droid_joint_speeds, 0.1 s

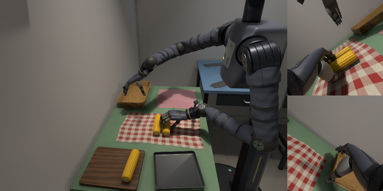R joints 64 30 -77 95 34 -74 67, 604 -92 155, 0 0 -100, 100 0 0, 96, tips 15 -12 123, 21 106 124, 4 106 125, -13 107 122, -28 104 102. L joints -14 13 -47 110 -60 -51 69, 400 33 29, 50 -2 -87, -87 1 -50, 45, tips 15 -17 124, 21 -77 125, 4 -77 125, -13 -78 122, -28 -78 110. Torso joints 800. Camera 366 936 711, 15 -87 -48, -99 -15 -5

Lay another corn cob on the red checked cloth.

[0.00, 0.00, 0.00, -0.01, 0.00, 0.00, 0.00, 0.00, 0.000, 0.000, 0.000, 0.000, 0.000, 0.000, 0.000, 0.000, 0.000, 0.000, 0.000, 0.000, 0.000, 0.000, 0.000, 0.01, 0.00, 0.00, 0.03, 0.03, -0.02, -0.04, 0.48, 0.000, 0.011, -0.001, 0.000, -0.013, -0.001, 0.000, 0.000, 0.000, 0.000, 0.000, 0.000, 0.000, 0.000, 0.000, 0.000]
